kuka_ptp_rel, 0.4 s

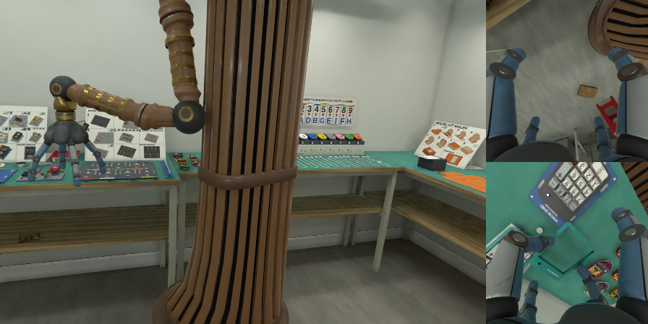R joints 20 2 3 100 0 -102 -93, 517 -419 876, 0 0 -100, 33 94 0, 72, tips 0 -46 178, 116 0 177, -1 45 178, -116 0 177. L joints 11 -25 41 124 17 -104 45, 198 538 915, 0 0 -100, 0 -100 0, 195, tips 0 110 179, 110 0 179, 0 -110 179, -110 0 179. Torso joints 580. Base. Camera -1024 770 1276, 75 -61 -25, -62 -79 7

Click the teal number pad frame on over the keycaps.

R: PTP_REL {A1 3.12, A2 -8.16, A3 3.77, A4 8.18, A5 1.07, A6 0.26, A7 -6.22}
R: GRIP(57.1)
